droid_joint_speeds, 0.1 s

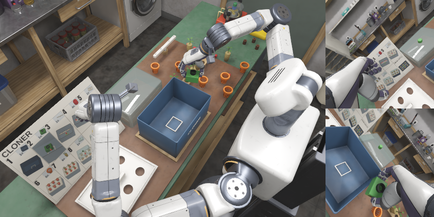R joints 117 59 -92 128 93 -78 49, 430 -170 215, -13 -5 -99, 92 38 -14, 51, tips 15 14 124, 24 80 125, 7 80 125, -10 42 56, -22 42 51. L joints 98 57 -54 104 82 -101 34, 520 280 337, 0 0 -100, -99 17 0, 59, tips 15 -10 124, 21 -85 126, 4 -84 125, -12 -85 122, -27 -87 109. Torso joints 644. Base. Camera 105 510 1022, 33 -46 -82, -82 -58 -1

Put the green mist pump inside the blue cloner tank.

[-0.12, -0.31, 0.13, -0.18, 0.24, 0.15, -0.53, 0.62, 0.000, 0.000, 0.000, 0.000, 0.000, 0.000, 0.000, 0.000, 0.000, 0.000, 0.000, 0.000, 0.000, 0.000, 0.000, 0.00, 0.01, 0.00, 0.00, 0.00, 0.00, -0.01, 0.38, 0.000, 0.000, 0.000, 0.000, 0.000, 0.000, 0.000, 0.000, 0.000, 0.000, 0.000, 0.000, 0.000, 0.000, 0.000, 0.000, 0.000, 0.000, 0.00]
